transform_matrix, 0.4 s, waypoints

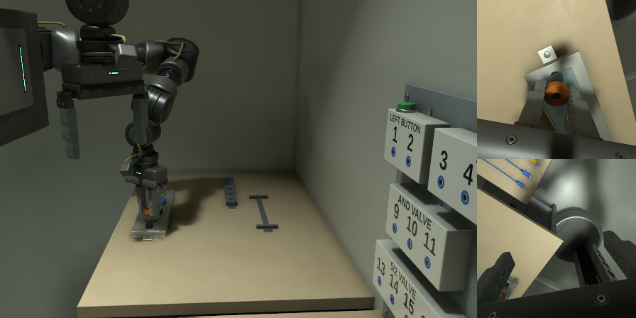R 419 -223 356, 0 0 -100, -59 -80 0, 110. L 355 210 72, 0 0 -100, -86 51 0, 26. Base. Camera 654 -881 517, -5 96 -27, 100 6 0
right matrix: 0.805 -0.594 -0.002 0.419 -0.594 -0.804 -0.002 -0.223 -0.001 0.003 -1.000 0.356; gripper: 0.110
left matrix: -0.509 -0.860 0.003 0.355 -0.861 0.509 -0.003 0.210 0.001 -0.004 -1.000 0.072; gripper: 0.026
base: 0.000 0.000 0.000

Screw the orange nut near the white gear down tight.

right matrix: 0.804 -0.594 -0.003 0.419 -0.594 -0.804 -0.002 -0.223 -0.001 0.003 -1.000 0.356
left matrix: -0.992 -0.127 0.000 0.355 -0.127 0.992 -0.004 0.211 0.001 -0.004 -1.000 0.070; gripper: 0.037
